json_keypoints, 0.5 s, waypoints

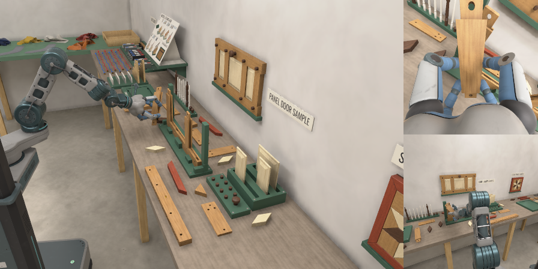R 351 -651 149, 43 -77 -48, -90 -31 -30, 57, tips 0 -38 155, 39 0 156, 0 38 156, -38 0 156. Base. Camera -1247 -681 888, 87 -12 -49, -13 -99 2
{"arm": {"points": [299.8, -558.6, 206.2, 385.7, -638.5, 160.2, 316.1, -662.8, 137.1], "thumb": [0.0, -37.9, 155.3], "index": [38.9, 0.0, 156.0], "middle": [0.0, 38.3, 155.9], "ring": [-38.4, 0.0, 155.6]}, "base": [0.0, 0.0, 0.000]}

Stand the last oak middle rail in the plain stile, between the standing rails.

{"arm": {"points": [261.3, -610.1, 167.2, 315.7, -720.0, 185.5, 272.2, -731.1, 142.3], "thumb": [0.0, -7.3, 141.5], "index": [-6.9, 0.0, 130.0], "middle": [0.0, -8.7, 128.6], "ring": [6.5, 0.0, 129.6]}, "base": [-0.1, 0.0, 0.000]}
